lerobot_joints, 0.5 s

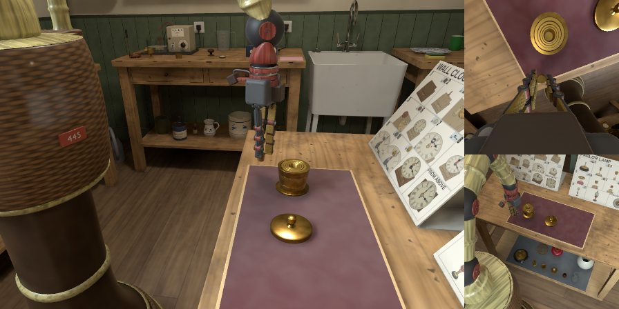R joints -31 39 35 85 0 21 31, 508 293 892, 0 0 -100, 1 -100 0, 20. Torso joints 420. Camera 797 -368 1223, -44 78 -44, 87 48 -2
{"j1.pos": -31.3, "j2.pos": 39.2, "j3.pos": 35.3, "j4.pos": 84.6, "j5.pos": 0.4, "j6.pos": 20.6, "j7.pos": 30.6, "grip.pos": 15, "t1.pos": 419.7}

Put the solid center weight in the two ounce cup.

{"j1.pos": -26.4, "j2.pos": 42.6, "j3.pos": 30.1, "j4.pos": 77.3, "j5.pos": 0.2, "j6.pos": 30.1, "j7.pos": 25.9, "grip.pos": 10, "t1.pos": 419.7}
